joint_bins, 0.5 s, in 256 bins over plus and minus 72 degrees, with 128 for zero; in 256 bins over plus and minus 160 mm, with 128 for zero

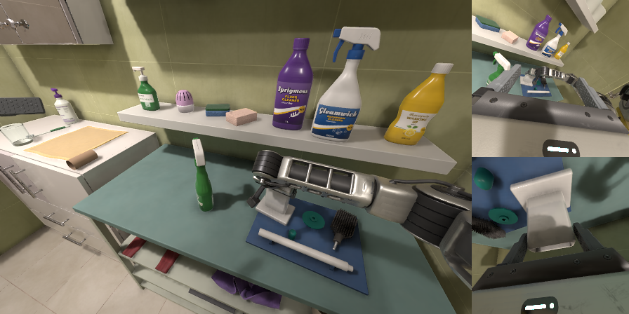R joints 72 21 -83 90 -143 96 98, 550 -118 113, 50 -31 -81, 53 85 0, 87. L joints 32 43 45 135 -68 92 29, 299 253 470, 60 -79 -11, -70 -58 40, 110. Torso joints 421. Base. Camera 129 4 513, 84 4 -55, 5 -100 0

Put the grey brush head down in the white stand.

134 129 125 135 135 132 133 249 128 128 128 128 128 128 128 255 128 128 128 128
